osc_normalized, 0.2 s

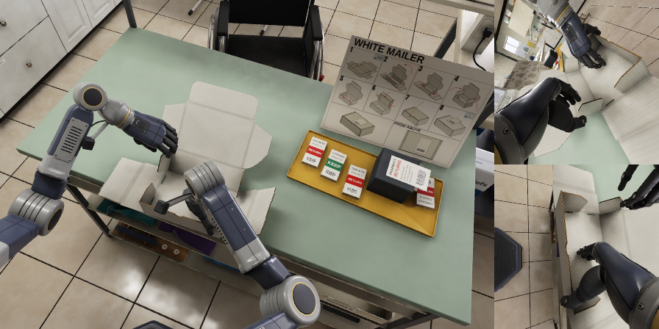R 476 -51 890, -22 -32 -92, 55 74 -39, 96, tips 16 -8 122, 21 106 124, 4 106 125, -13 107 122, -28 103 103. L 596 128 946, 22 -9 -97, -1 100 -10, 32, tips 15 -23 125, 21 -70 126, 4 -71 126, -12 -70 121, -28 -75 109. Base. Camera 159 -271 1753, 51 17 -84, 37 -93 4

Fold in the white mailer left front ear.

[0.000, 0.000, 0.000, 0.000, 0.000, 0.000, -1.00, 0.000, 0.000, 0.000, 0.000, 0.000, 0.000, 0.000, 0.000, 0.000, 0.000, 0.000, 0.000, 0.000, 0.000, 0.000, 0.011, -0.007, -0.034, -0.001, 0.000, 0.007, 0.43, 0.000, -0.011, -0.003, 0.000, 0.016, 0.000, 0.000, 0.014, -0.003, 0.000, 0.007, 0.000, 0.000, 0.000, 0.000, 0.000, 0.000, 0.000]
